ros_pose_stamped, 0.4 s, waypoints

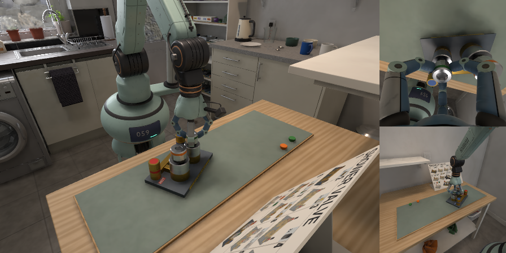R 419 46 99, 0 0 -100, 2 -100 0, 30, tips 0 -24 132, 19 11 132, -20 11 132. Base. Camera 901 -203 469, -77 39 -51, 46 89 -2
pose: {position: {x: 0.4194, y: 0.0461, z: 0.0989}, orientation: {x: -1.000, y: -0.010, z: 0.001, w: 0.001}}
gripper: {position: 0.0298}
thumb: {thumb_x: 0.0000, thumb_y: -0.0242, thumb_z: 0.1318}
index: {index_x: 0.0192, index_y: 0.0111, index_z: 0.1323}
middle: {middle_x: -0.0196, middle_y: 0.0109, middle_z: 0.1315}
base: {forward: 0.0000, left: 0.0000, turn_left: 0.000}

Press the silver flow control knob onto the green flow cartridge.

pose: {position: {x: 0.4194, y: 0.0461, z: 0.0989}, orientation: {x: -1.000, y: -0.010, z: 0.002, w: 0.001}}
gripper: {position: 0.0434}
thumb: {thumb_x: 0.0000, thumb_y: -0.0320, thumb_z: 0.1321}
index: {index_x: 0.0266, index_y: 0.0159, index_z: 0.1327}
middle: {middle_x: -0.0263, middle_y: 0.0147, middle_z: 0.1321}
base: {forward: 0.0001, left: 0.0000, turn_left: 0.000}
